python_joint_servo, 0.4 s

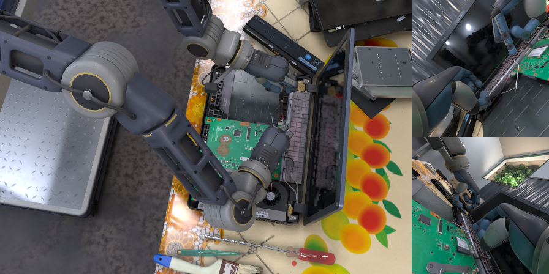R joints 5 92 -37 46 -58 -93 52, 863 -142 53, 28 60 -75, 32 68 66, 0, tips 17 37 67, 14 40 104, 5 36 62, -8 34 56. L joints -14 69 2 90 6 -48 -4, 869 -39 45, 52 -9 -85, -83 15 -53, 5, tips 15 -27 90, 15 -52 92, 6 -37 62, -9 -34 56. Torso joints 551. Camera 790 -483 936, -8 33 -94, 99 16 -2
right.servo_j([0.085, 1.610, -0.654, 0.797, -1.012, -1.622, 0.901])
right.gripper.move(0.000)
right.move_thumb(0.017, 0.037, 0.067)
right.move_index(0.014, 0.040, 0.104)
right.move_middle(0.005, 0.036, 0.062)
right.move_ring(-0.008, 0.034, 0.056)
left.servo_j([-0.239, 1.210, 0.029, 1.564, 0.101, -0.844, -0.069])
left.gripper.move(0.005)
left.move_thumb(0.015, -0.027, 0.090)
left.move_index(0.015, -0.052, 0.092)
left.move_middle(0.006, -0.037, 0.062)
left.move_ring(-0.009, -0.034, 0.056)
torso.move(0.551)

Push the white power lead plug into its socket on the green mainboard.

right.servo_j([0.084, 1.610, -0.653, 0.800, -1.011, -1.621, 0.900])
right.move_index(0.014, 0.040, 0.105)
right.move_ring(-0.009, 0.034, 0.056)
left.servo_j([-0.244, 1.200, 0.029, 1.567, 0.121, -0.809, -0.076])
left.gripper.move(0.028)
left.move_thumb(0.013, -0.010, 0.094)
left.move_index(0.013, -0.071, 0.094)
left.move_middle(0.006, -0.037, 0.061)
